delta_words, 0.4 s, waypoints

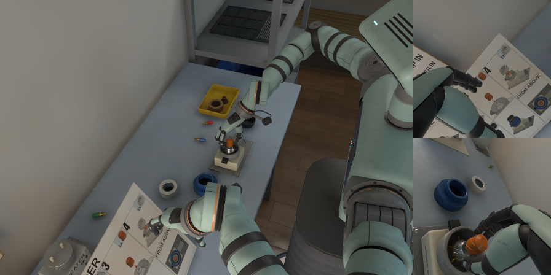R 44 893 825, 1 100 1, -96 1 -29, 33, tips 13 16 104, 20 62 105, 5 62 105. L -83 681 369, 0 100 0, 93 0 -37, 81, tips 13 10 103, 18 -89 104, 3 -90 105. Base. Camera 990, -3 73 69, 100 4 0

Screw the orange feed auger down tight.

R left 1 up 1 ccw 43 close 1t500500500i500500500m500500500 L left 1 down 1 near 1 tipaway 0 B500501500
